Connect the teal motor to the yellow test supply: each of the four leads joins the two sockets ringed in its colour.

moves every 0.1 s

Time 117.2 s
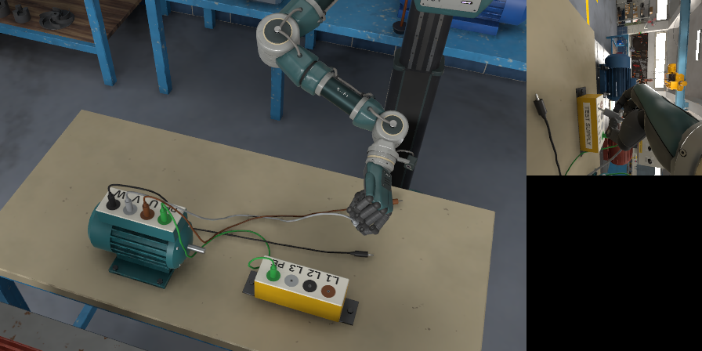C547 R549749444434566464535485407002t517534606i518557608m507545563r490543556l478542551e512695535

R470494478495494518500t501506497e497490498
R467498477495494518500e498494499
R465501477495494518500e499497500
R464502476495494518500t501508496i502491495
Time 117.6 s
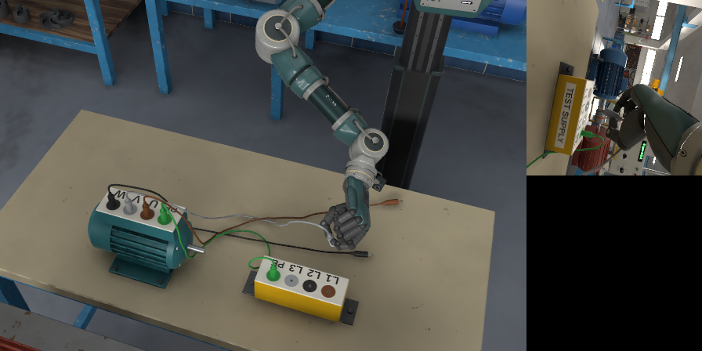C547 R533748433423544454546490412002t518534606i518557608m507545563r490543556l478542551e511692534

R465502476495494517500t500506497i501493497
R467504478496494515500i501493496
R471505480497495514500t501508496i502492495
R477505484497496510500t501509495i502490494
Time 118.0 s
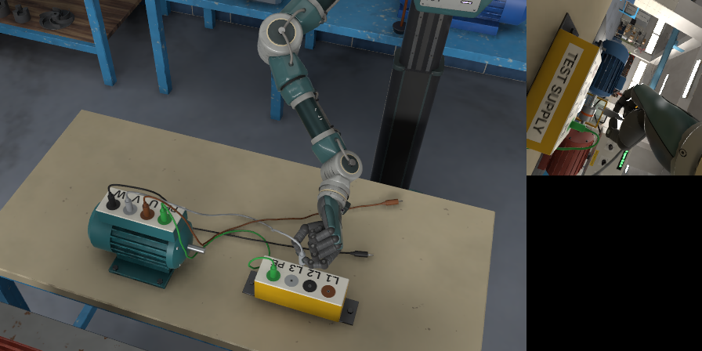C547 R519750423419525447554496416002t518534606i519557608m507545563r490543556l478542551e513694533

R484505489498498507500t501511494i502489494
R491504495t501509495i502490495
R498502498499499501500t500505497i501494497m500500499
R500500500t500505498
